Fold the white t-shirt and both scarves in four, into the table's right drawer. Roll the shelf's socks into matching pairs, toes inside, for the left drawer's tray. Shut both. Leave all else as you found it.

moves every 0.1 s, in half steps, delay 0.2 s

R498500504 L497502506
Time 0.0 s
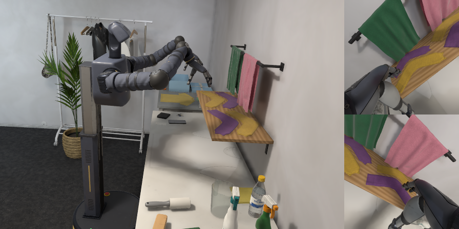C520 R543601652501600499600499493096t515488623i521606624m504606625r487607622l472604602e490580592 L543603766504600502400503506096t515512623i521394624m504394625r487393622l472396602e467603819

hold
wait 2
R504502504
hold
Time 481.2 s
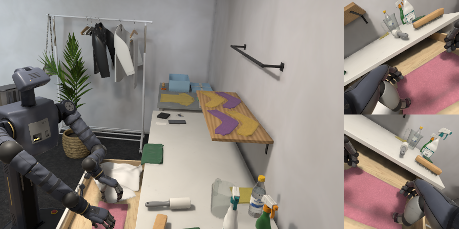C520 R434745521509598518600491501053t515513624i521581625m504581625r487581621l473583609e345649510 L434745569509598482400509500054t515488624i521419625m504419625r487418621l473416609e398721656

R500522500497500506500 L498524502501500506500
R500522502500500504500 L500524502
R498524500 L500524500
R500522500 L500522500
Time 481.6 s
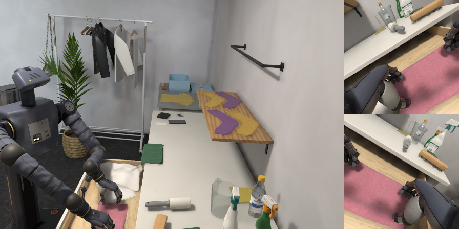C520 R433750521504598517600496501053t515513624i521581625m504581625r487581621l473583609e347652511 L433750569504598483400504500054t515488624i521419625m504419625r487418621l473416609e396722656

R500518500 L500518500
R500514500 L500514502
R500510500 L500508500
L500504500
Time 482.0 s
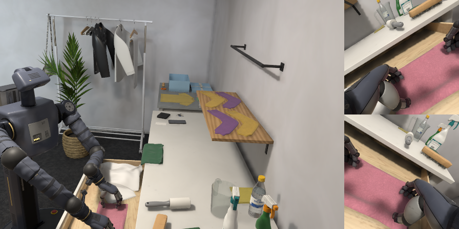C520 R433754520504598517600496501053t515513624i521581625m504581625r487581621l473583609e348656511 L433755569504598483400504500054t515488624i521419625m504419625r487418621l473416609e395723657

hold
R504498500 L502500500
R508498501 L506500501
R514500501 L514500501
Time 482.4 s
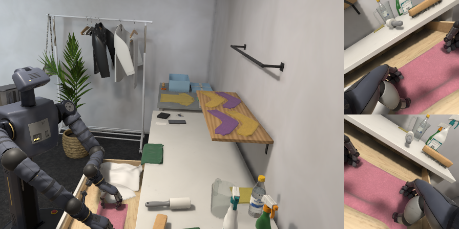C520 R433755520504598517600496501053t515513624i521581625m504581625r487581621l473583609e348656511 L433755569504598483400504500054t515488624i521419625m504419625r487418621l473416609e395724657

R520500502 L520500502
R524500500 L526500501
R528500501 L530498501
R532500501 L532498501
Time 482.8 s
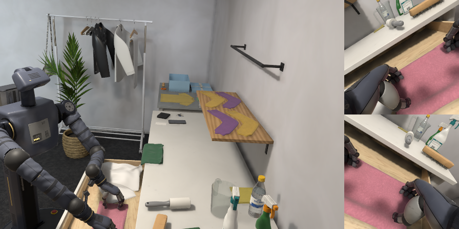C520 R437755521504598517600496501053t515513624i521581625m504581625r487581621l473583609e350658513 L437755569504598483400504500054t515488624i521419625m504419625r487418621l473416609e396723657

R532500501 L532500501e514486499
R532498501 L532500501
R530500501 L532500501
R530500501e510530517 L528500501
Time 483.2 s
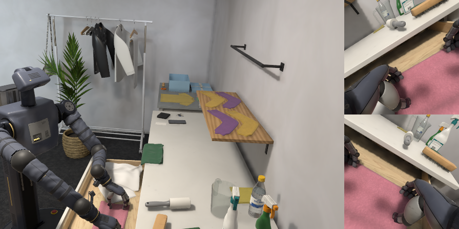C520 R444755521503598517600496501053t515513624i521581625m504581625r487581621l473583609e355662518 L444755569504598483400504500054t515488624i521419625m504419625r487418621l473416609e399720656

R526500501 L524500500
R518500498 L520498500
R514498499 L514498499
R508500501 L506500501
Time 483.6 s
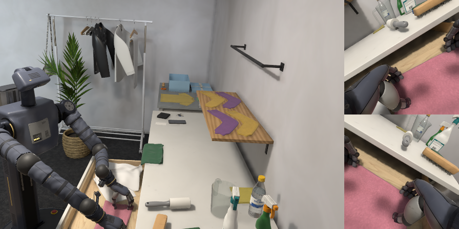C520 R449755521504598517600496501053t515513624i521581625m504581625r487581621l473583609e357668522 L450755569504598483400504500054t515488624i521419625m504419625r487418621l473416609e400718655

Re496508498 L502500500
R498498500500500498500 L500498500
R498494500500500496500 L498494500500500496500
R498486500499500494500 L496486500501500494500
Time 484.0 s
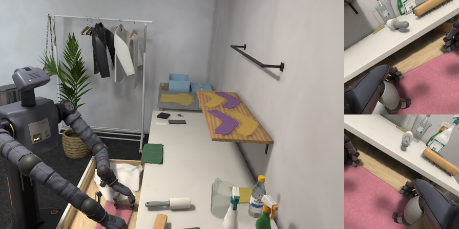C520 R450755521504598517600496501053t515513624i521581625m504581625r487581621l473583609e357669522 L450755569504598483400504500054t515488624i521419625m504419625r487418621l473416609e400718655

R496478502499500492500e480482474 L494480501499500494500
R492472499501500492500e479476472 L494474501499500492500
R492470499501500492500t500499500i500501500m500501500r500501500l500501500e484474476 L492472501501500492500t500501500i500499500r500499500l500499500
R490472501501502490500e476472474 L490472501501502490500
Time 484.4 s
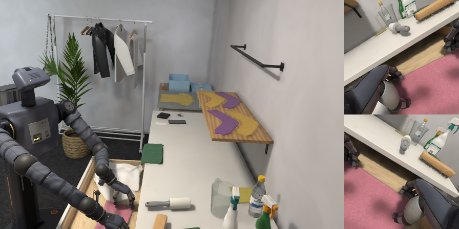C520 R450751521509598517600491501053t515513624i521581625m504581625r487581621l473583609e354665517 L450751569509598483400509500054t515488624i521419625m504419625r487418621l473416609e401718656

R486472503501504486500i500502500r500502500l500501500 L488472503499504486500m500499500l500499500
R480470504500506484500t500499500 L483470504498506484500i500499500r500499500
R475466506500506484500t500498500m500501500l500501500 L481468506498506484500t500501500i500499500m500498500r500499500l500499500
R469466509502506484500 L477466508498506484500
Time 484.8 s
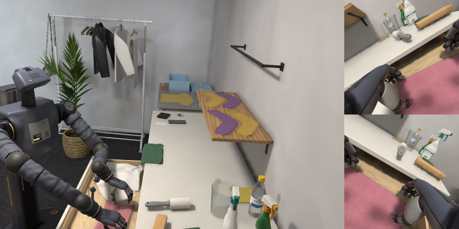C520 R447745521519597516598481498055t515512624i521582625m504582625r487583621l473585609e348659511 L447745570518597482402519503055t515488624i521418625m504418625r487417621l473415609e401719658

R465466511502506482500i500501500m500502500r500501500l500502500 L475466510498508484500t500502500i500498500m500498500r500498500l500498500e504498524
R458464514500506482500 L471464511498508484500l500499500e503498526
R454460516500506482500t500499500i500502500r500502500e444486460 L469460513498508482500t500502500l500499500e502500524
R450458517502506484500e434500457 L464460517498506482500e500502522
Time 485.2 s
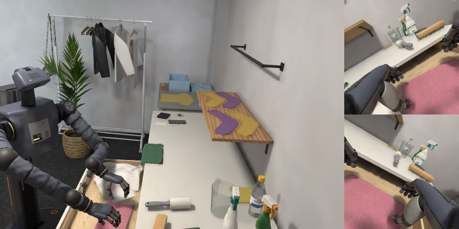C520 R440737523533593515595468493058t515510624i521583625m504584625r487584621l473587609e339652504 L442737572529593478405531507059t515490624i521416625m504416625r487416621l473413609e401719663

R446458515502506484500t500498500m500501500r500502500l500501500 L462458516498506484500i500499500m500499500r500499500l500499500
R444456517502506482500e429506463 L460456516498508484500t500501500
R444456519502506484500e431514467 L462456516498508484500
R463472512501504490500e454510479 L475472514499504490500
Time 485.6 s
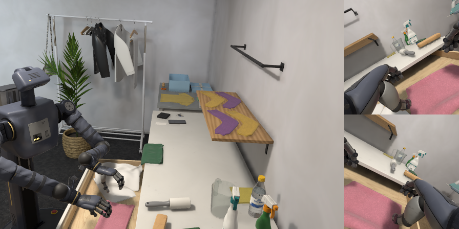C520 R429727527545588513589456489061t515509624i522584625m504585625r487586621l473588609e325652496 L435728575540588475411544511061t515491624i521415625m504415625r487415621l473412609e401719668

R485490505500500496500
L500500500
hold
hold
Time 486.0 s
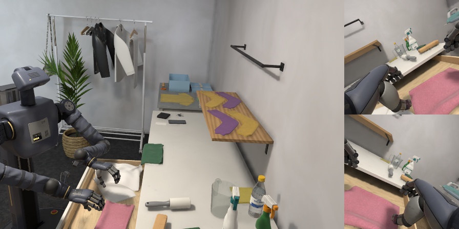C520 R424724528549586513587452487061t515508624i522584625m504585625r487586621l473588609e318653493 L432724577543586473413548513061t515491624i521415625m504415625r487415621l473412609e401719670

hold
hold
L500498500
hold
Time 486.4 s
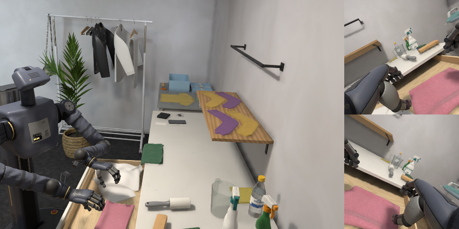C520 R424724528549586513587452487061t515508624i522584625m504585625r487586621l473588609e319653493 L432724577543586473413548513061t515491624i521415625m504415625r487415621l473412609e401719669

hold
L500500500
hold
Re494510497
Re488526495
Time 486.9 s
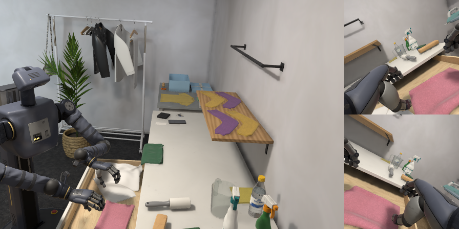C520 R424724528549586513587452487061t515508624i522584625m504585625r487586621l473588609e319653493 L432723577543586473413548513061t515491624i521415625m504415625r487415621l473412609e401719669

Re479542490
Re473552491
Re475552494
Re480550498
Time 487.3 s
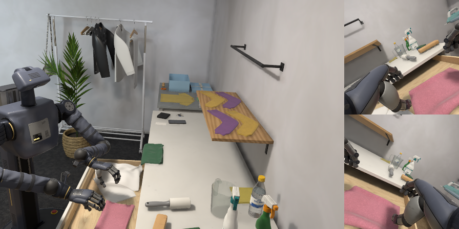C520 R425724528549586513587452487061t515508624i522584625m504585625r487586621l473588609e315661492 L432724577543586473413548513061t515491624i521415625m504415625r487415621l473412609e402719669

Re482550500
Re482552502
Re482554504
Re483552506
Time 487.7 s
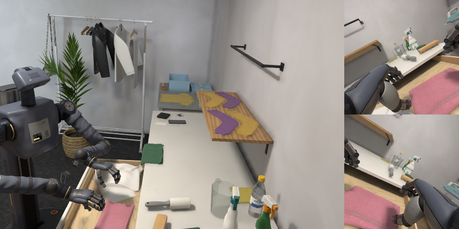C520 R425724528549586513587452487061t515508624i522584625m504585625r487586621l473588609e310672491 L432724577543586473413548513061t515491624i521415625m504415625r487415621l473412609e401719669

Re483552508
Re485552511
Re487554515
Re488556517
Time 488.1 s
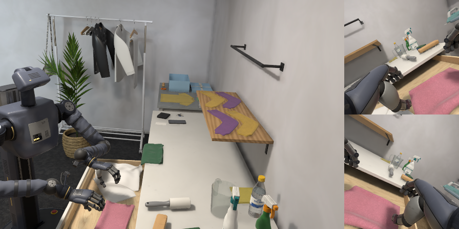C520 R424724528549586513587452487061t515508624i522584625m504585625r487586621l473588609e306683493 L432724577543586473413548513061t515491624i521415625m504415625r487415621l473412609e402719669

Re488558521
Re490558523
Re491558527
Re495550526
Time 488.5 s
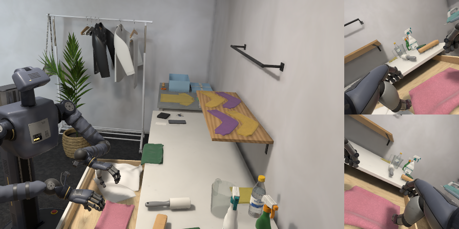C520 R424724528549586513587452487061t515508624i522584625m504585625r487586621l473588609e304695497 L432723577543586473413548513061t515491624i521415625m504415625r487415621l473412609e402719669

hold
hold
hold
hold
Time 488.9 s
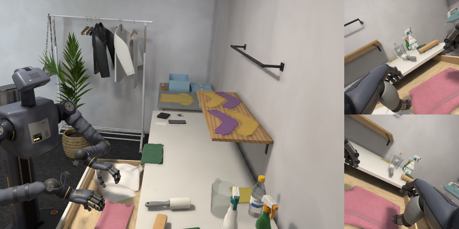C520 R425724528549586513587452487061t515508624i522584625m504585625r487586621l473588609e303701500 L432724577543586473413548513061t515491624i521415625m504415625r487415621l473412609e402719669

B500500502
B500500509
B500500521
R502500502 L502500502 B500500535
B500500547
L502500504 B500500557
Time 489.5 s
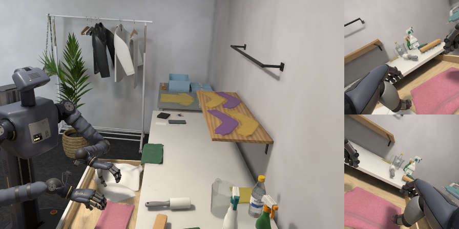C520 R428724533549586515587452491061t515508624i521584625m504585625r487586621l473588609e310701501 L434723581544586475413548509061t515491624i521415625m504415625r487415621l473412609e399719674

R502498502 B500500564
B500500571
R500500502 L500500502 B500500575
R500500502 B500500577
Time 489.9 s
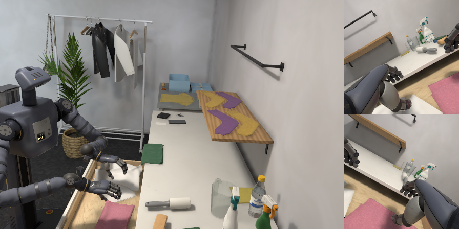C520 R443724557545586523588452506061t515508624i521584625m504585625r487586621l473588609e334701505 L440723605548586483412548494061t515491624i521415625m504415625r487415621l473412609e389719692

B500500577
B500500576
B500500572
B500500565
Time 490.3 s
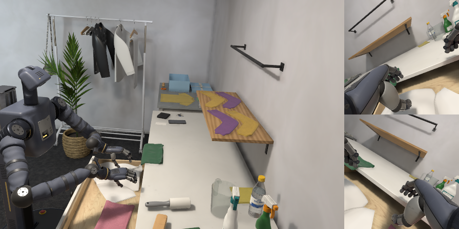C520 R456724591539586533584452526061t515508624i522584625m504585625r487586621l473588609e362701515 L442724638550586495416548474061t515491624i521415625m504415625r487415621l473412609e372719710

B500500557
B500500547
R498500498 L500500498 B500500536
B500500524
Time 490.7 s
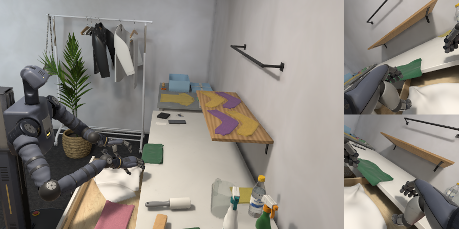C520 R460724621532586540578452541061t515508624i522584625m504585625r487586621l473588609e381701528 L437724664551586504422548459061t515491624i521415625m504415625r487415621l473412609e357719721

R500500496 L500498496 B499500512
R500500496 L500498496
hold
hold
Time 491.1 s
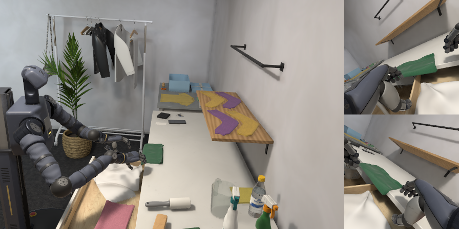C520 R460724630529586541575452546061t515508624i522584625m504585625r487586621l473588609e385701531 L435724672550586507425548454061t515491624i521415625m504415625r487415621l473412609e353719723

hold
hold
hold
R478498516503508494500i499501500m500501500 L501500528503508494500m500499500r500499500
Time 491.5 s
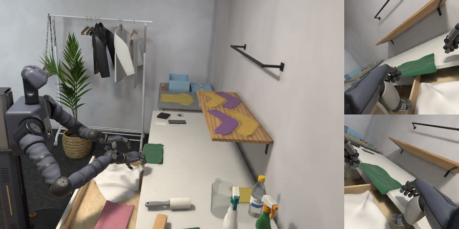C520 R460724630530586542575452546061t515508624i522584625m504585625r487586621l473588609e385701531 L435723671550586507425548454061t515491624i521415625m504415625r487415621l473412609e353719723

R459498530505516488500 L503502557505516486500t500501500i500499500l500499500
R454498538506520484500 L503504571506520484500
R460496536506520482500 L506502567506520484500e446468577
R469500533508520485500 L508504559508518485500e449464569
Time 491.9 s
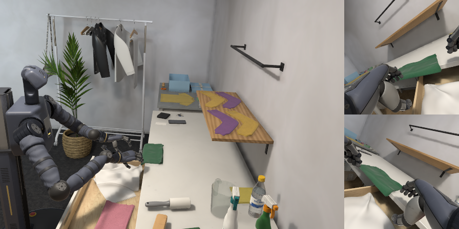C520 R454723635539582541575446537062t515508624i521585625m504585625r487586621l473588609e380711536 L436724681557582505425555463063t515492624i521415625m504414625r487414621l473411609e345716735

R475502532508518485500t500499500i500501500m500501500r500501500l500501500 L509504555508518485500m500499500
R483500534506518484500 L509506551506520484500
R489502535506520484500 L511504547506520484500t500501500i500499500r500499500
R497504536506520484500 L518508544505518486500
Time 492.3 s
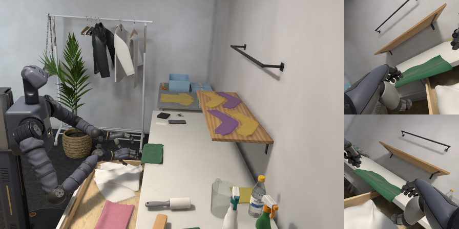C520 R449723642554575538573436524063t515508624i521586625m504586625r487586621l473589609e371725547 L439724692567575500427565476063t515492624i521414625m504414625r487414621l473411609e335709748

R502510536503518486500e476534566 L524510539503516486500
R510516539501516486500 L531512535501516486500
R518522542501516486500t500499500i500501500r501501500 L539516534501516486500l500499500
R520526542501516486500e492512564 L545520531501518486500
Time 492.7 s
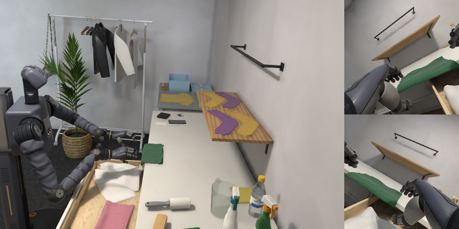C520 R450724650566568532568428512064t515508624i521586625m504586625r487587621l473589609e365733562 L444726701573568493432572487064t515493624i521414625m504414625r487413621l473411609e329706752

R521526536501518486500m500501500r500501500l500501500e507502553 L548520527501518486500t500501500i500499500m500499500r500499500
R523522528501518486500e507500547 L544516520501516486500
R524520520501516488500 L541514512501516486500e505554450
R523514512501510492500 L535514507501510492500e509550449
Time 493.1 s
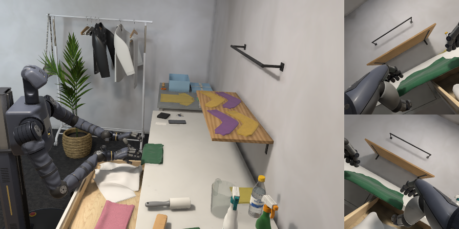C520 R456730657576560523561421503065t515507624i521587625m504587625r487588621l473589609e365734575 L454729706579560484439579497065t515493624i521413625m504413625r487412621l473410609e329712747

R502500498500500500500 L486496497499494506500e498480520
Le492460541
hold
hold
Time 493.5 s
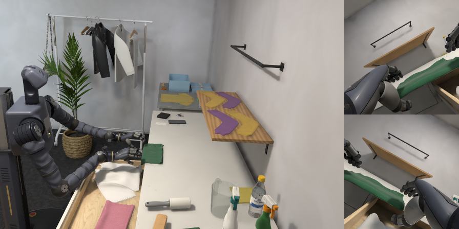C520 R456729657577560523561421503065t515507624i521587625m504587625r487588621l473589609e365734575 L454729707579560483439579497066t515493624i521413625m504413625r487412621l473410609e329712747

hold
hold
Re513494493
R500500502e540480478
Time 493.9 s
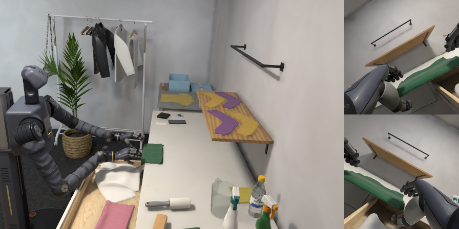C520 R456730657577560523561421503065t515507624i521587625m504587625r487588621l473589609e365734575 L455730706578560483439579497066t515493624i521413625m504413625r487412621l473410609e329713747

Re561466468
Re565456468
Re565452472
Re562448478
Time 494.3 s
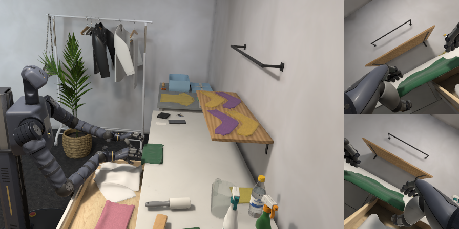C520 R456730657577560523561421503065t515507624i521587625m504587625r487588621l473589609e376728569 L455730706578560483439579497066t515493624i521413625m504413625r487412621l473410609e330713747

Re560446484
Re559444490
Re557442495
Re552440499
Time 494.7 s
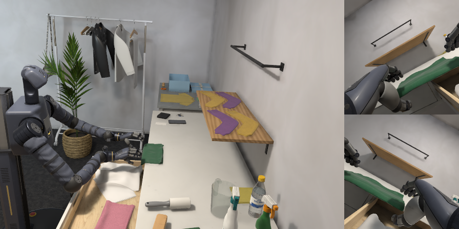C520 R456730657577560523561421503065t515507624i521587625m504587625r487588621l473589609e389717565 L455730706578560483439579497066t515493624i521413625m504413625r487412621l473410609e329713747

Re548438505
Re545436510
Re539442512
hold
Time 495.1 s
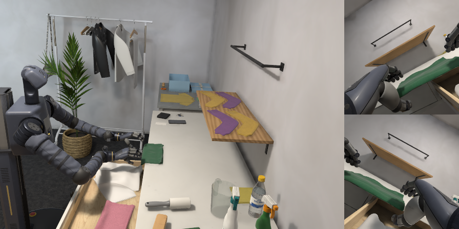C520 R456730657577560523561421503065t515507624i521587625m504587625r487588621l473589609e400703566 L455729706579560483439579497066t515493624i521413625m504413625r487412621l473410609e329713747

hold
hold
R508504503500502498500 L510504501500502498500
R518508506 L522510502500504496500
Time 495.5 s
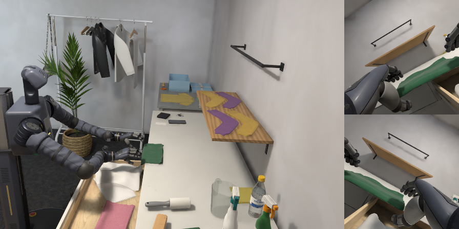C520 R456730657577560523561421503065t515507624i521587625m504587625r487588621l473589609e402700567 L455730706578560483439579497066t515493624i521413625m504413625r487412621l473410609e330713747

R522510506500504498500e502498516 L528512501500504496500
R522510504500504496500 L526510503
R522508504500504496500 L526506501500504498500
R522506504 L524506502
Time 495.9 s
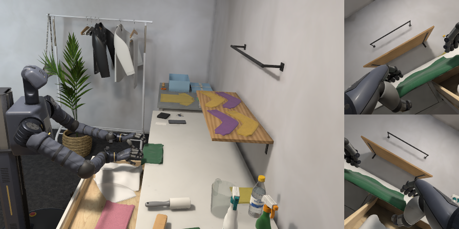C520 R460732658579558521559419501065t515507624i521587625m504587625r487588621l473589609e402700570 L460732707579558482441581499066t515493624i521413625m504413625r487412621l473410609e332718740

R524504502500502498500 L524506502500502498500
R526504501 L526504503
R526504501 L526506499
R528502501 L528502501
